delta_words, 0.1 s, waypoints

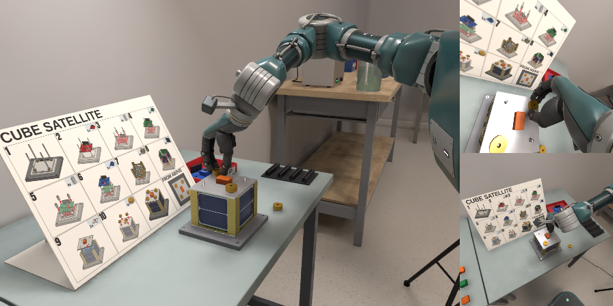R -28 295 790, 0 100 0, -64 0 77, 21, tips 15 29 124, 24 65 126, 6 65 126, -9 40 57, -22 40 51. Base. Camera 420, 0 31 95, 100 1 0

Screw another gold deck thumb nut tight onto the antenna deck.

R right 1 up 2 ccw 26 open 2t500498500i500500499m500502500r500501499l501500500 B500500500
